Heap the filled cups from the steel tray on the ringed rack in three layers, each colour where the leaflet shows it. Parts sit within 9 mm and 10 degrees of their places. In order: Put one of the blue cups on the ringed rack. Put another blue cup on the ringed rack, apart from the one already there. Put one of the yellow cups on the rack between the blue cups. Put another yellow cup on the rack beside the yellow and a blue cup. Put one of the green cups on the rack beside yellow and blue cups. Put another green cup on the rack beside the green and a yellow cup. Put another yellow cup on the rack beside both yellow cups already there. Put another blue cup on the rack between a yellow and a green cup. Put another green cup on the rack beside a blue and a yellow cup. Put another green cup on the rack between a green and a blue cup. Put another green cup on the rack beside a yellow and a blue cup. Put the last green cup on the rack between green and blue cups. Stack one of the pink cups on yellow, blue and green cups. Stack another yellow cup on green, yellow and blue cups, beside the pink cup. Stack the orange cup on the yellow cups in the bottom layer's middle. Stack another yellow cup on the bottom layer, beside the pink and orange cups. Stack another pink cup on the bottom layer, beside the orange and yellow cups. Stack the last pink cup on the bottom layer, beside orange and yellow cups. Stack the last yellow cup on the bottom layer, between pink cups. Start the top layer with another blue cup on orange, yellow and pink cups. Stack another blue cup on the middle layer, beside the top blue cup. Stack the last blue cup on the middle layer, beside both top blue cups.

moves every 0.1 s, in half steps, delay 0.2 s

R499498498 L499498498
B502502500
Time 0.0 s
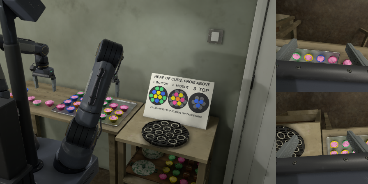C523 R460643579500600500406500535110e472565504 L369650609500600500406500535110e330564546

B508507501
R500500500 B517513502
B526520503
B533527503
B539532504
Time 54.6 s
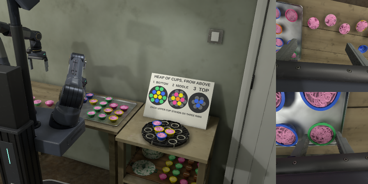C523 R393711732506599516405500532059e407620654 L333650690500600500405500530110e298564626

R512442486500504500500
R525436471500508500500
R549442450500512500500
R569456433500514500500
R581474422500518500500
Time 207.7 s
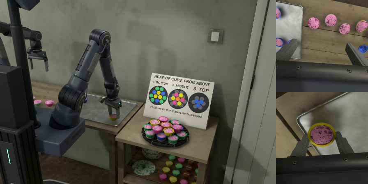C523 R465704635506600506425500566059e450573605 L334650690500600500405500530110e298564626

R585450476500504500500
R602464472500506500500
R604476472500506500500
R604486472500506500500
R606488470501508498500
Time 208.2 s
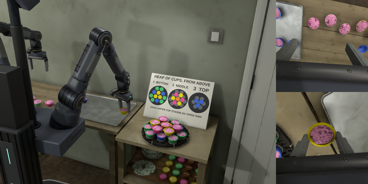C523 R488692630506600506428500569059e455570591 L334650690500600500405500530110e298564626

R609490470501508498500
R607488471498508499500
R609488470498508499500
R606488470501508498500
R604490469501506498500
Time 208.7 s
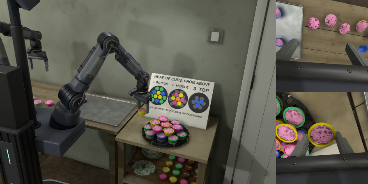C523 R514690623506600505433500574059e462575590 L334650690500600500405500530110e298564626

R609490470500506500500
R607492471500506500500
R606494470500506497500
R592500474500504497500
R581506478501504498500
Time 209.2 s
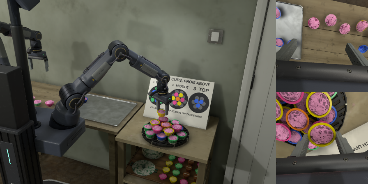C523 R545688615506600505437500578059e477589591 L334650690500600500405500530110e298564626

R557514483
R536518489
R515512495
hold
hold
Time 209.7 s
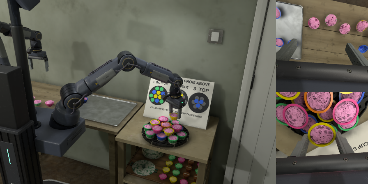C523 R559691611507600506439500579059e485599591 L334650690500600500405500530110e298564626

hold
R497518500
R496536502
R497542500
R498530499
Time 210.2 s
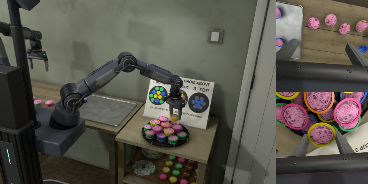C523 R559694611507600506439500579059e486601591 L334650690500600500405500530110e298564626

R498520499
R497510500500500500510
R497504500500500500506
hold
hold
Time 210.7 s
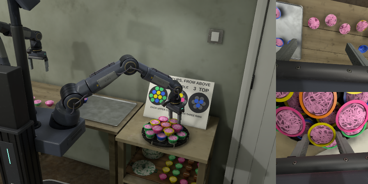C523 R559701611507600506439500579059e488605592 L334650690500600500405500530110e298564626

hold
hold
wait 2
R498480499
R496462499500500500510
R483446507500498500500
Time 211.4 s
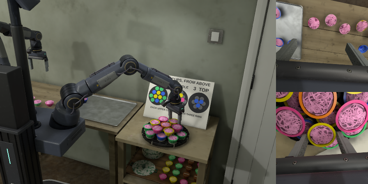C523 R559700611507600506439500579065e488604592 L334650690500600500405500530110e298564626

R467444516500496500500
R440454532500494500500
R417472547500492500500
R406488553501490498500
R404496552501488498500
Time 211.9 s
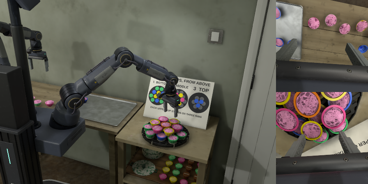C523 R547689618507600506435500576075e479591593 L334650690500600500405500530110e298564626

R403500553500486500500
R403502553500486500500
R402504555500484500500
R404502552500482500500
R406502553503482500500
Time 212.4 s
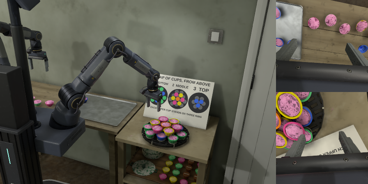C523 R522689633507599507426500568075e467580595 L334650690500600500405500530110e298564626

R402504555503482500500
R402504555501482498500
R402504555500480500500
R404502555502480501500
R406502553503480500500
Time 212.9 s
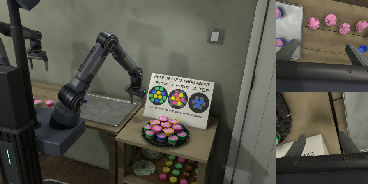C523 R497690647507599509416501554075e459576599 L334650690500600500405500530110e298564626

R403504553503478500500
R403504553501478498500
R402504555501480498500
R402504555502480501500
R404502555502478501500
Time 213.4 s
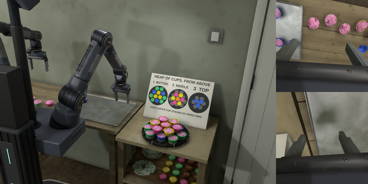C523 R474691660506599512408501539075e453574604 L334650690500600500405500530110e298564626

R407502552503478500500
R403504553503480500500
R403504553503480500500
R403504553503480500500
R403504553503480500500
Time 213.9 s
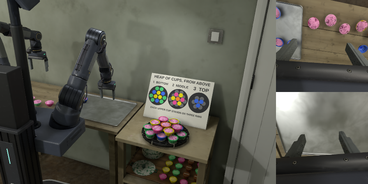C523 R448693675503599514402500521075e443575614 L334650690500600500405500530110e298564626

R406502553500482500500
R406502553500482500500
R406504553503484500500
R403504553503484500500
R404504552502484501500
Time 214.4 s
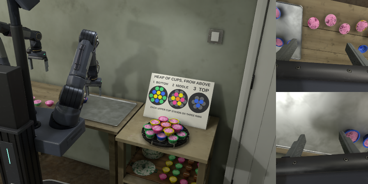C523 R423694690501599515400501503075e431579626 L334650690500600500405500530110e298564626

R406504553502486501500
R406508553503488500500
R408512550503488500500
R417516544502490501500
R433520537502492501500
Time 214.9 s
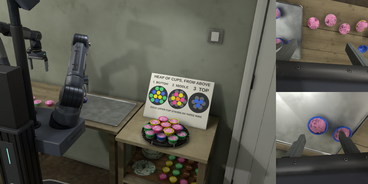C523 R397696704499599516400501491075e418587636 L333650690500600500405500530110e298564626

R452524527
R473524516502498501500
R488516505502498501500
hold
hold
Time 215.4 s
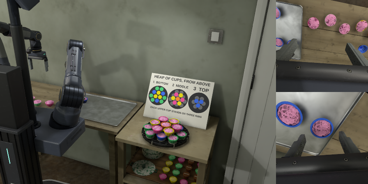C523 R383702712498599517401500485075e408598644 L333650690500600500405500530110e298564626

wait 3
R503498497
R505500497
hold
R501498498
hold
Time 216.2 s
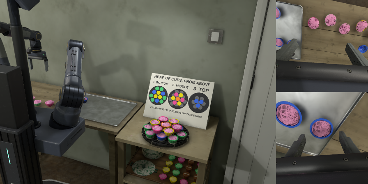C523 R384702712498599517401500485075e408597644 L333650690500600500405500530110e298564626

hold
R500520497
R500538497
R500542497
R501528498
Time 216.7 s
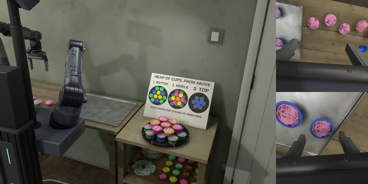C523 R384705712498599517401500485075e408600645 L333650690500600500405500530110e298564626

R503516497
hold
hold
R500498497500500500481
hold
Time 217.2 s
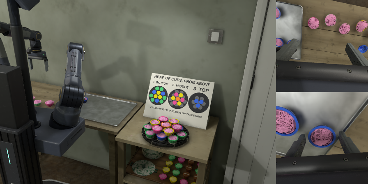C523 R384711712498599517401500485075e407602646 L333650690500600500405500530110e298564626

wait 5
R501498498500500500496
hold
hold
hold
R501482498
R503462497
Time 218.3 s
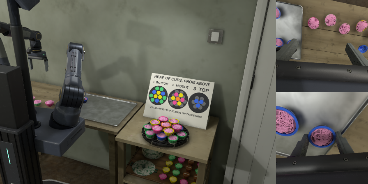C523 R384711712498599517401500485059e407602646 L333650690500600500405500530110e298564626

R512442489502504501500
R527434478500506500500
R553436461500510500500
R574448443500512500500
R586466432500514500500
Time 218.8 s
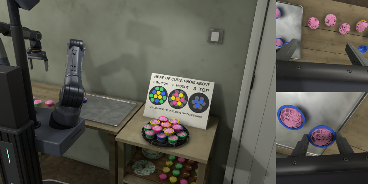C523 R388699709498598517401500488059e412591639 L333650690500600500405500530110e298564626

R590478427498516499500
R592486429498518499500
R590488430500520500500
R590490430500520500500
R593490427500522500500
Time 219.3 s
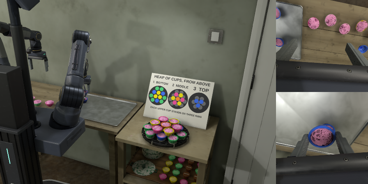C523 R411692692501598518400500503059e424578626 L333650690500600500405500530110e298564626

R592490429500522500500
R593488427498524499500
R590490427498524499500
R590490427500526500500
R592490429500526500500
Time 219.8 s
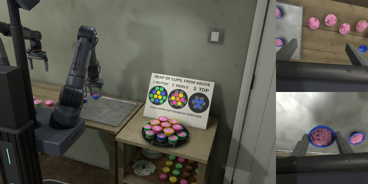C523 R435689673504598517403500523059e435570611 L334650690500600500405500530110e298564626

R593488427498526499500
R590490427498526499500
R589490429500526500500
R592490429500526500500
R589490429500526500500
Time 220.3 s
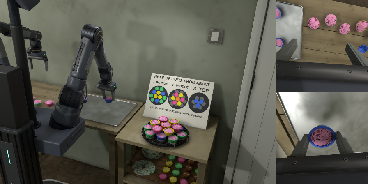C523 R459687654508598516411500546059e443567597 L334650690500600500405500530110e298564626

R590490427500526500500
R590490427498526499500
R592488429498524499500
R590488430500524500500
R590490427500524500500
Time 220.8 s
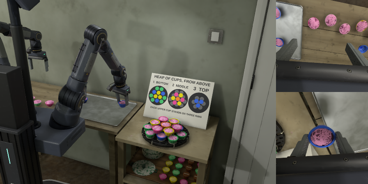C523 R481685637511598514423500564059e448566587 L334650690500600500405500530110e298564626

R591490426498524499500
R590490427498522499500
R590490427501520498500
R589490429501518498500
R587490430500518500500
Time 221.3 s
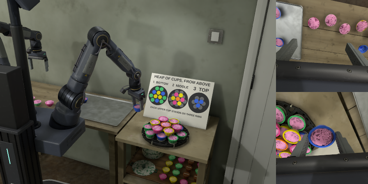C523 R508682616514599510440500580059e454568581 L334650690500600500405500530110e298564626

R587492430498516499500
R589496429498514499500
R581500435500512500500
R566506446501510498500
R545514460500506497500
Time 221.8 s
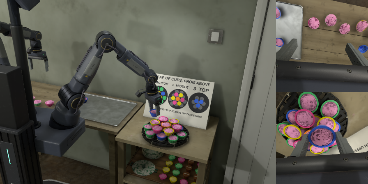C523 R532680598515599508452500588059e464574582 L334650690500600500405500530110e298564626

R528520474498504499500
R512514489
hold
hold
hold
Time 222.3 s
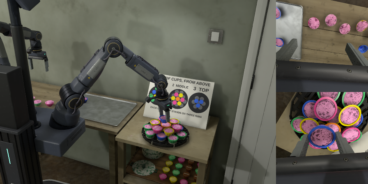C523 R541684590515599507456500590059e469579583 L334650690500600500405500530110e298564626

hold
hold
R496496499
R494496500
hold
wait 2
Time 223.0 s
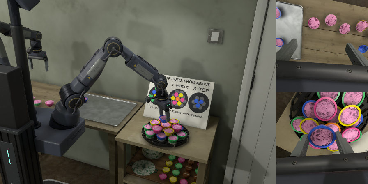C523 R540684591516599507456500590059e469579583 L334650690500600500405500530110e298564626

R501522498
R501542498
R501546498
R500532497
R498518499501500498500
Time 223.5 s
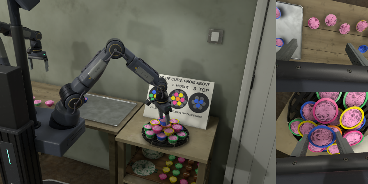C523 R541691591515599507456500590059e472582584 L334650690500600500405500530110e298564626

R497510500501500498511
hold
hold
hold
R498500499
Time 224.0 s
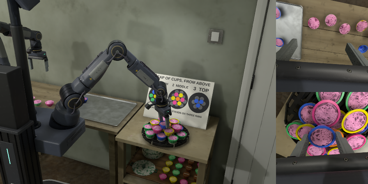C523 R541694591516598508456500590060e474583584 L334650690500600500405500530110e298564626

hold
hold
hold
R498480499
R496462499500500500508
R485448508500498500500
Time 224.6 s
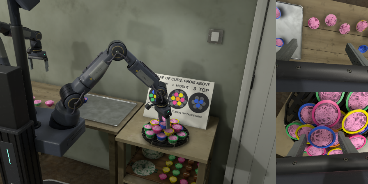C523 R541694591516598508456500590070e474583584 L334650690500600500405500530110e298564626

R470446522500496500500
R446458543500492500500
R425478559500490500500
R415494567500488500500
R413502570500486500500
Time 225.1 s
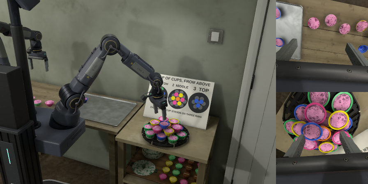C523 R531682599516598508451500587078e463574583 L334650690500600500405500530110e298564626

R417506568500484500500
R414506571502484501500
R414508568502482501500
R414508568500480500500
R414508568500480500500
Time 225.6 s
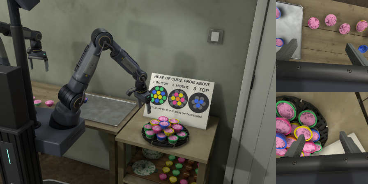C523 R508684618514598511439500579078e454569584 L334650690500600500405500530110e298564626

R414508568500480500500e478494528
R414508568502480501500
R417508568502478501500
R415508567499478502500
R413508570500476500500
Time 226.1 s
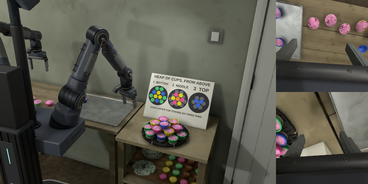C523 R485687637512598513425500567078e449567591 L334650690500600500405500530110e298564626

R415508567500478500500
R414508568502478501500
R415508570502478501500
R417508568500478500500
R414508568500478500500
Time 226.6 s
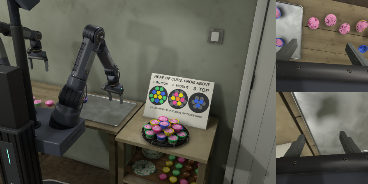C523 R463689655509598515413500550078e442568603 L334650690500600500405500530110e298564626

R415508567502478501500
R415508567502478501500
R414508568500478500500
R414508568500480500500
R414508568502482501500
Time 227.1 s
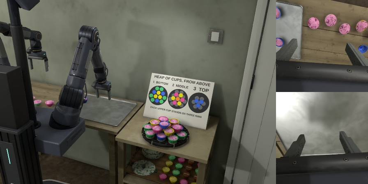C523 R442692672506598516406500533078e434571613 L334650690500600500405500530110e298564626

R417508568502484501500
R417508568500484500500
R417512568500486500500
R415516567502486501500
R429520557502488501500
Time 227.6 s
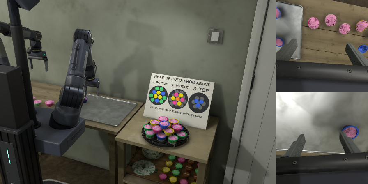C523 R417695693503599517401501516078e421580629 L333650690500600500405500530110e298564626

R439522548502492501500
R458526533502494501500
R476526519
R492516506
hold
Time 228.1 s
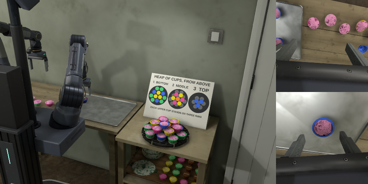C523 R403701704501599517400500509078e414590638 L333650690500600500405500530110e298564626

hold
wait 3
R503500497
R504500498
hold
hold
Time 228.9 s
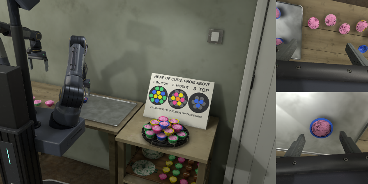C523 R403702704501598517400500509078e413590639 L333650690500600500405500530110e298564626

hold
R501520496
R500540494
R500542494
R500530497
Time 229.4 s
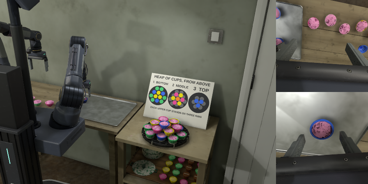C523 R403706704501599517400500509078e413592640 L333650690500600500405500530110e298564626

R501516498501500498500
hold
hold
R500498497500500500478
hold
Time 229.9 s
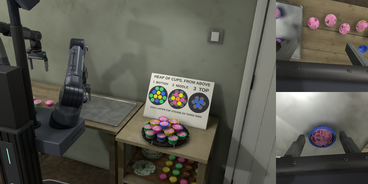C523 R403711704502598518400500509078e412595642 L333650690500600500405500530110e298564626

hold
hold
R501498498
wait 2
R501498498500500500496
hold
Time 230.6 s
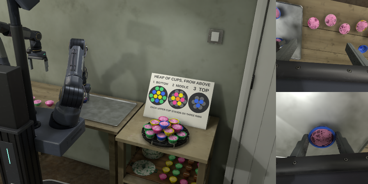C523 R403711704502598517400500509059e412595642 L333650690500600500405500530110e298564626

hold
R498482499
R500462497
R509444492
R524436481500502500500
R550436464500506500500
R572446448499506502500
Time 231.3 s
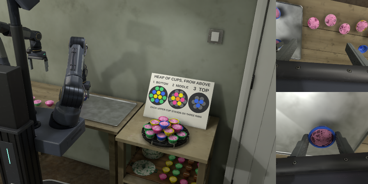C523 R404704704502598517400500509059e413591639 L333650690500600500405500530110e298564626

R585462439499508502500
R588476436500508500500
R589484434500510500500
R589488434500510500500
R592488434498510499500
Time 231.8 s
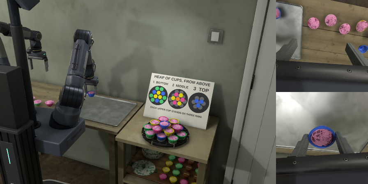C523 R424692689503598518401500516059e428577624 L333650690500600500405500530110e298564626

R590488433498512499500
R590488433500512500500
R589490434500512500500
R592490434500512500500
R588488436500512500500
